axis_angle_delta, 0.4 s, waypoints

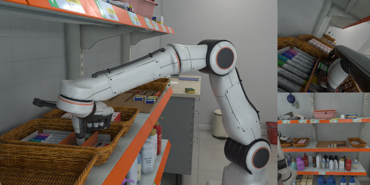R 588 124 26, 17 -33 -93, 3 -94 34, 13, tips 25 43 154, 24 91 157, 9 64 89, -14 61 79, -31 59 72. Base. Camera 223 937 357, 22 -96 -19, -97 -23 1

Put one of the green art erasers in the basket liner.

position: 0.0 0.0 0.0; rotation: 0.57 0.73 0.39 0.5; gripper: 1.6; thumb: 0.0 -0.2 0.0; index: 0.0 0.2 0.0; middle: 0.0 -0.2 0.7; ring: 0.0 -0.1 0.4; little: 0.1 -0.2 0.4
base: 0.0 0.0 0.0
